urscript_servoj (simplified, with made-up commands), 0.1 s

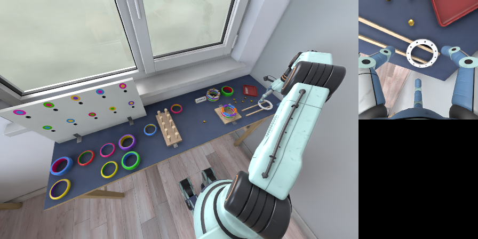R joints 59 52 54 10 69 33, 317 -566 68, -1 1 -100, -10 -99 -1, 106, tips 0 -61 146, 53 30 146, -53 30 146. Torso joints 183. Base. Camera 43 182 640, 51 -22 -83, -39 -92 0
servoj([1.0345, 0.9162, 0.9410, 0.1702, 1.2097, 0.5799])
rq_move(65)
set_thumb([0.000, -0.061, 0.146])
set_index([0.053, 0.030, 0.146])
set_middle([-0.053, 0.030, 0.146])
set_torso([0.183])
set_base([0.000, 0.000, 0.0000])

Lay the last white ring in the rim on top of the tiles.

servoj([1.0384, 0.9510, 0.9117, 0.1754, 1.1946, 0.5634])
rq_move(64)
set_thumb([0.000, -0.061, 0.147])
set_index([0.053, 0.030, 0.147])
set_middle([-0.052, 0.030, 0.146])
